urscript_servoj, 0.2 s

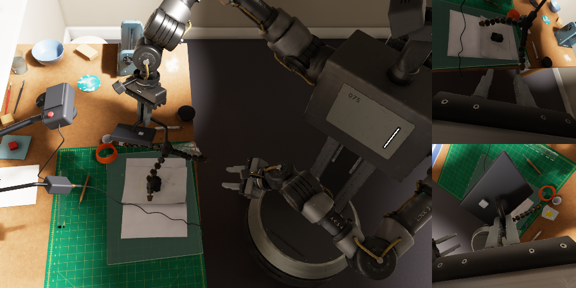R joints -24 126 20 101 -53 27 -53, 518 -494 320, 29 13 -95, 5 -99 -12, 9. L joints 69 -4 -75 99 -57 -31 -69, 429 -233 179, 16 -74 -65, -88 -41 24, 40. Torso joints 687. Camera 973 52 1270, -47 -30 -83, -64 77 8
servoj([-0.4237, 2.1989, 0.3413, 1.7619, -0.9250, 0.4686, -0.9196]) # right
rq_move(234) # right
servoj([1.2037, -0.0741, -1.3078, 1.7304, -0.9957, -0.5498, -1.1958]) # left
rq_move(162) # left
set_torso([0.687])

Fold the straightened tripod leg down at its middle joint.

servoj([-0.4707, 2.2468, 0.4042, 1.8012, -0.9261, 0.4302, -0.6930]) # right
rq_move(255) # right
servoj([1.1821, -0.1345, -1.3437, 1.6092, -0.9673, -0.5221, -1.2505]) # left
